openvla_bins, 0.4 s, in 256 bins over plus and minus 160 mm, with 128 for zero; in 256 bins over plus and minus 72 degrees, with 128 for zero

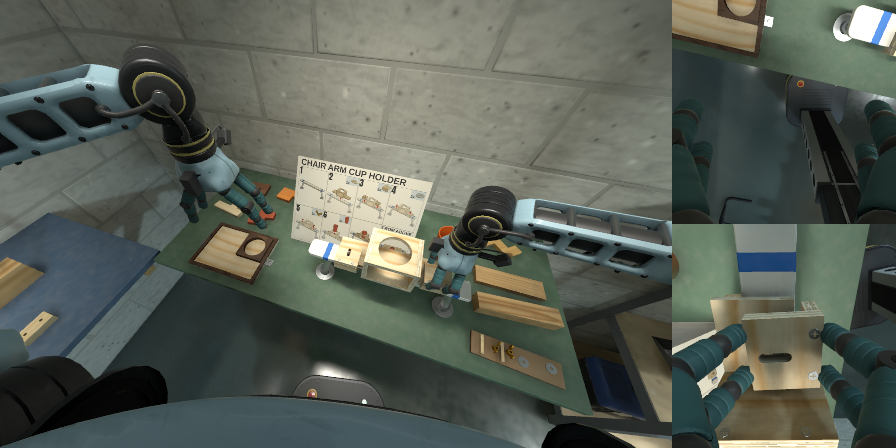R 244 120 532, 0 62 78, -31 74 -59, 50, tips 19 -33 131, 19 33 131, -19 34 131, -19 -31 131. L -202 -21 429, 0 62 78, 99 8 -7, 112, tips 19 66 131, 19 -66 131, -19 -66 131, -19 66 131. Base. Camera 696, 0 -62 -78

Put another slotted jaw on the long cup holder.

129 137 138 128 131 131 80 128 128 128 128 128 128 128 128 128 128 128 128 128 128 128 128 128 128 255 128 128 128 128 128 128 128 128 128 128 128 128 128 128 128
